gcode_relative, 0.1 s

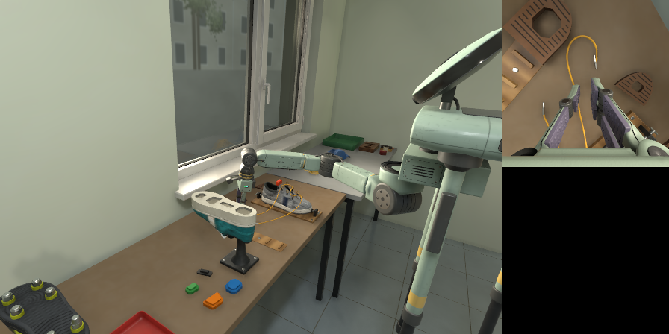R 855 -2 815, 15 0 -99, 69 -71 10, 18. Base. Camera 156 1003 1439, 51 -79 -33, -83 -55 3

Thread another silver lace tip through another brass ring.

G91 G1 X-26.3 Y1.5 Z4.0 A0.4 B-0.4 C-1.9 S18.0
